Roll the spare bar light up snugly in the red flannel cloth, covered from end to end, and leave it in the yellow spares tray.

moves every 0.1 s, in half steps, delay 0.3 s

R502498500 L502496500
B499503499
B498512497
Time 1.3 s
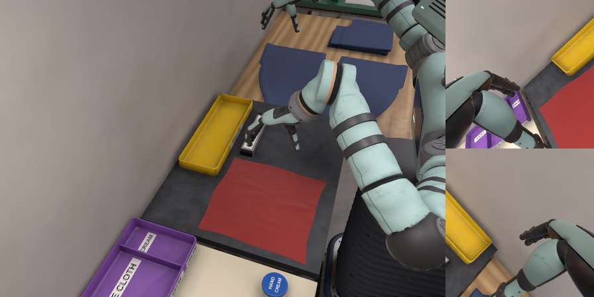C543 R540633521500600500404500528081t513490603i518589604m503590605e616611562 L524641402500600500596500473081t513510603i518411604m503410605e573628333

L504498498 B496525494
B495536491
R500492482 B493546489
B492554487
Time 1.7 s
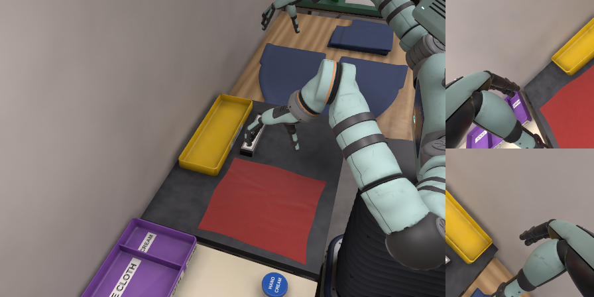C543 R540633520500600499404500528081t513490603i518589604m503590605e617611560 L523641401500600499596500472081t513510603i518411604m503410605e572628331

B491559486
B490562485
B491562485
B491560486
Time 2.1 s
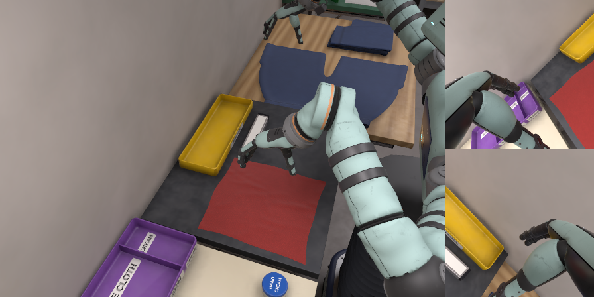C543 R540633501500600500405500532081t513490603i518589604m503590605e618611541 L519641383500600500595500468081t513510603i518411604m503410605e566628314

B492556487
B493548488
B494539490
B495529493
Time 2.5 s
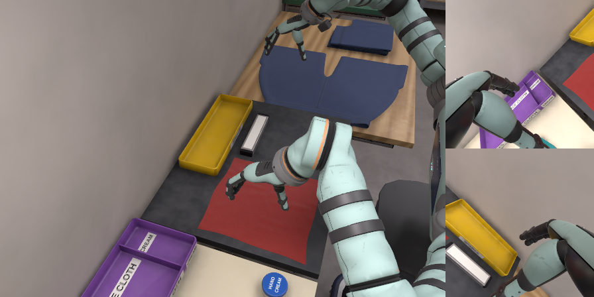C543 R539633479500600500407500536081t513490603i518589604m503590605e619611516 L512641362500600500593500464081t513510603i518411604m503410605e556628292

B497517496
hold
hold
hold
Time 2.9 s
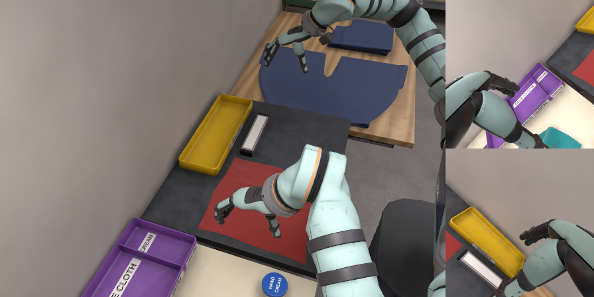C543 R538633466500600500408500538081t513490603i518589604m503590605e619612500 L508642350500600500592500462081t513510603i518411604m503410605e549628277

hold
hold
hold
hold
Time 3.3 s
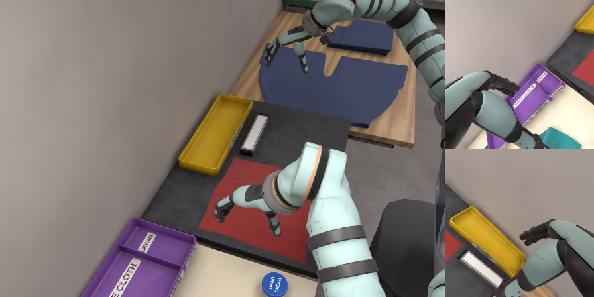C543 R538633467500600500408500539081t513490603i518589604m503590605e619611498 L508641351500600500592500462081t513510603i518411604m503410605e549628276

hold
R495524513t500501501i500499501m500498500
R488550519t500505501i500495501m500495500
R483572528500498500500t500504501i500495501m500495500
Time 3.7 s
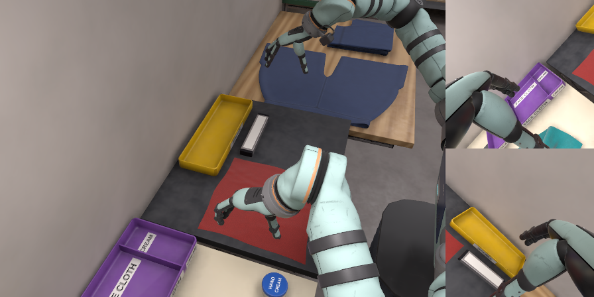C543 R538633466500600500408500539081t513490603i518589604m503590605e618611498 L508641349500600500592500462081t513510603i518411604m503410605e549628275

R477584533t500507501i500497500m500495500
R477590535i500500499m500495500
R477592535500498502500i500502499
R477590535i500503498
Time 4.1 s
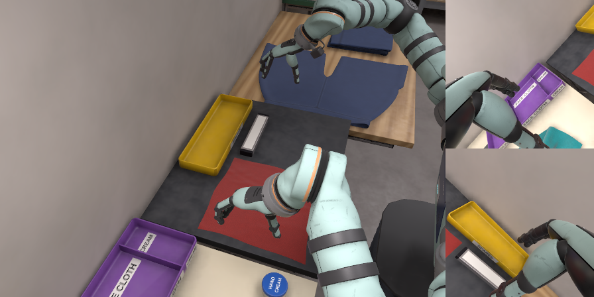C543 R534645471501600500407501538077t513494604i518581607m503585605e618616500 L508641350500600500592500462081t513510603i518411604m503410605e549628276

R477590533500498502500i500503498
R477590533i500505498
R477590533500498500500t500507501i500503499m500497500
R479588530t500500499i500506498m500499500
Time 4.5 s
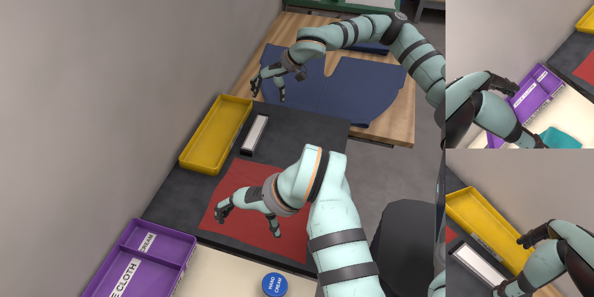C543 R528666478500600500407500537069t513499605i517579607m503581605e617627504 L508641350500600500592500462081t513510603i518411604m503410605e549628276

R483584526500498502500t500499499i500503498
R490570515m500501500
R499552506t500498500
R502528502i501503498
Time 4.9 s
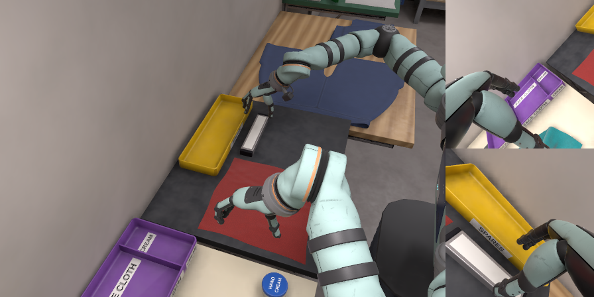C543 R523687485501600500407501536066t513501605i517580607m503579605e615637505 L508641350500600500592500462081t513510603i518411604m503410605e549628276

Ri501503498
Rt500504501i500505499m500499500
Rt500515501i500499500m500495500
Rt500499500i500503498m500501500
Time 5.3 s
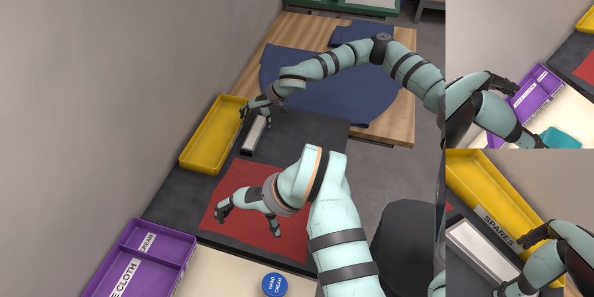C543 R522697487500600500406500535069t513498604i517579607m503580605e614643506 L508641350500600500592500462081t513510603i518411604m503410605e549628275

Rm500502500
R502494500t500492499i500501499
hold
hold
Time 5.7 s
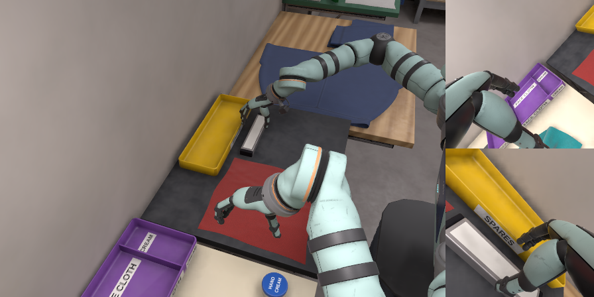C543 R522697487500600500406500535063t513504605i518580606m503578605e614643506 L508641350500600500592500462081t513510603i518411604m503410605e549628276

R504496498i500499500
hold
hold
R502518500t500506500i500496500m500494500
R500538500500502500500t500511500i500491500m500489500
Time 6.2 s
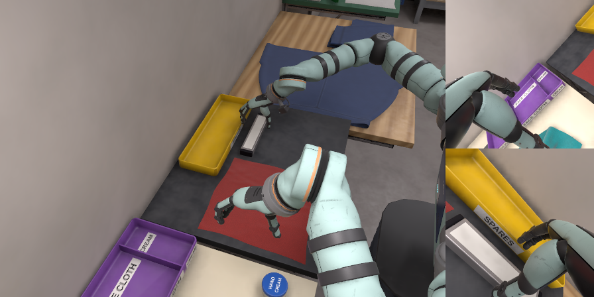C543 R522696487500600500406500535070t513498604i518581606m503580605e614643506 L508641350500600500592500462081t513510603i518411604m503410605e549628276

R500542500t500512500i500489500m500488500
R502536500t500512500i500490500m500488500
R504520498t500511500i500489500m500488500
Rt500510500i500489500m500493500
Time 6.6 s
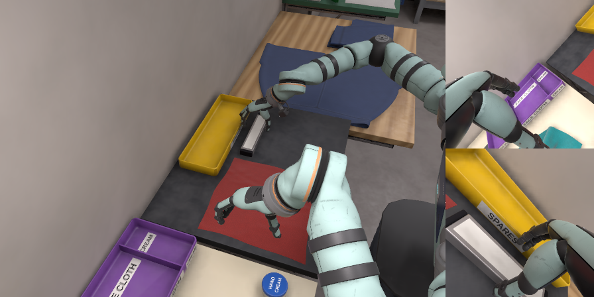C543 R522701486500600500407500536060t513503605i518576606m504575605e613645505 L508641350500600500592500462081t513510603i518411604m503410605e549628276

R502498500t500497500i500494500m500499500
Rt500503499i500497499m500497499
Rt501515497i500491498m500494498
Rt502526493i500486496m500492497
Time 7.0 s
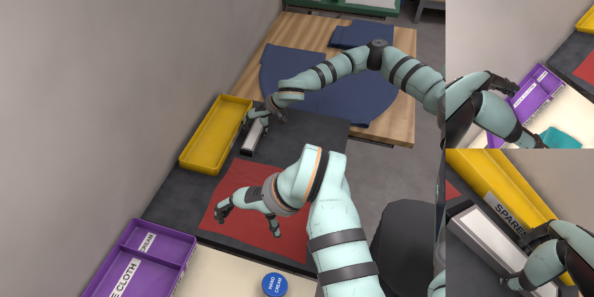C543 R522706486500600500407500536037t513514605i518563606m503563606e613648505 L508641350500600500592500462081t513510603i518411604m503410605e549628275

Rt502528492i500484495m500491497
Rt502528492i499483495m500490497
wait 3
R502472498 L497512514t500495501i500505501m500506500
R503450490 L491528529t500489501i500511501m500511500
R500450464 L484542542t500489501i500512501m500512500
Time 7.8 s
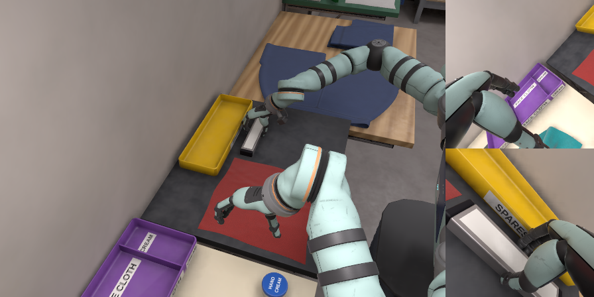C543 R522706486500600500407500536034t512515604i517561605m503562605e613648505 L508641350500600500592500462081t513510603i518411604m503410605e549628276

R499458436 L479552550t500488500i500511500m500512500
R499474414 L478556555t500489500i500511500m500512500
R498488402 L478558555500498502500t500489500i500511500m500512500
R497494398 L478558557t500488500i500511500m500512500
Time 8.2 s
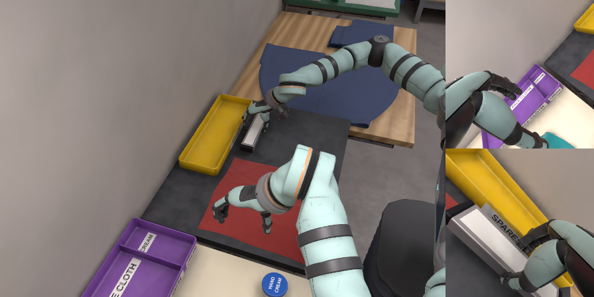C543 R522699483500600500407500536034t512515604i517561605m503562605e612644505 L506647356500600500592500462068t513501605i518421606m504420605e544632279

R499496398 L480556556t500496500i500501500m500501500
R499494398 L480556556t501486498i500508499m500504499
R499494398e441504452 L478558557t500499500i500503500m500503500
R499496398 L478558557502498502500t500499500i500502500m500501500
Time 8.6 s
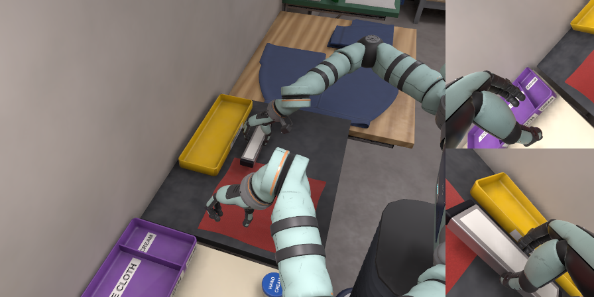C543 R521696462500600500407500536034t512515604i517561605m503562605e603642499 L500661368500600499593499462041t513488605i518435606m504435605e535639289

R499496398 L478556557t500489498i500509498m500505499
R500496400e445482431 L479556552t499500500i500501500m500501500
R500502405e450472427 L481556546t500502500i500499500
R501518430e462486440 L480552538
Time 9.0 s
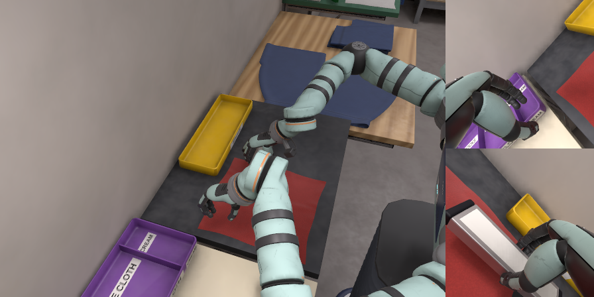C543 R521696440500600500407500536034t512515604i517561605m503562605e590642489 L495674381500600500593499463031t513482604i518439605m504438605e529649300

R501534456e473502457 L483550528
R502538480e483506474 L484544522
R504532496 L488532515
R504518502 L495518509
